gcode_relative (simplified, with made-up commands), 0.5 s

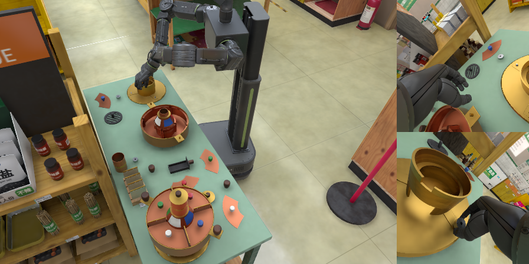R 481 -139 29, 1 -1 -100, 98 18 1, 12, tips 13 22 105, 13 56 106, 5 38 58, -8 34 52, -18 35 47. L 506 120 174, 0 0 -100, -98 -20 0, 16, tips 13 -25 105, 20 -54 105, 5 -53 105, -9 -34 56, -18 -33 50. Base. Camera 453 1388 1170, -13 -66 -74, -98 18 1

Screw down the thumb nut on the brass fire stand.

T1 G91 G1 X0.0 Y0.0 Z0.0 A0.0 B0.0 C0.0 S9.8
T1 M100 (thumb) -16.4 3.2 -0.4
T1 M100 (index) 13.8 -2.3 -0.3
T2 G91 G1 X0.0 Y0.0 Z0.0 A0.0 B0.0 C0.0 S16.0
